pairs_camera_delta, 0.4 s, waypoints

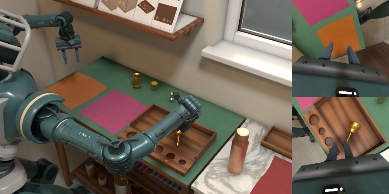R 111 128 1256, -18 46 87, 87 -34 36, 21. L -354 -175 1530, 2 80 60, -97 15 -16, 44. Base. Camera 983, -2 -80 -60

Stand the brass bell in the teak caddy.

R: position x=+5 y=+21 z=+0 rotation rx=+9.3 ry=+13.7 rz=+14.0 grip=+10 | L: position x=+0 y=+0 z=+0 | base forward=+0 left=+0 turn_left=+0.0
